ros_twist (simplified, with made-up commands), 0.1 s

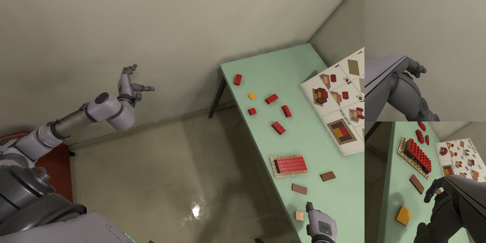R 395 -461 54, 17 -33 -93, 96 27 8, 25, tips 15 19 108, 23 74 110, 5 43 74, -11 40 66, -27 38 59. L 463 400 247, 83 -5 -56, -23 -94 -25, 96, tips 15 12 123, 26 -106 124, 5 -106 125, -16 -106 122, -40 -102 103. Base. Camera 206 31 832, 30 20 -93, 56 -83 0

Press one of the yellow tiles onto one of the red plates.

right_twist: {linear: {x: 0.000, y: 0.000, z: 0.000}, angular: {x: 0.00, y: 0.00, z: 0.00}}
right_gripper: {position: 0.025}
right_thumb: {thumb_x: 0.000, thumb_y: 0.000, thumb_z: 0.000}
right_index: {index_x: 0.000, index_y: 0.000, index_z: 0.000}
right_middle: {middle_x: 0.000, middle_y: 0.000, middle_z: 0.000}
right_ring: {ring_x: 0.000, ring_y: 0.000, ring_z: 0.000}
right_little: {little_x: 0.000, little_y: 0.000, little_z: 0.000}
left_twist: {linear: {x: 0.000, y: 0.000, z: 0.000}, angular: {x: 0.00, y: 0.00, z: 0.00}}
left_gripper: {position: 0.096}
left_thumb: {thumb_x: 0.000, thumb_y: 0.000, thumb_z: 0.000}
left_index: {index_x: 0.000, index_y: 0.000, index_z: 0.000}
left_middle: {middle_x: 0.000, middle_y: 0.000, middle_z: 0.000}
left_ring: {ring_x: 0.000, ring_y: 0.000, ring_z: 0.000}
left_little: {little_x: 0.000, little_y: 0.000, little_z: 0.000}
cmd_vel: {linear: {x: 0.000, y: 0.000}, angular: {z: 0.00}}
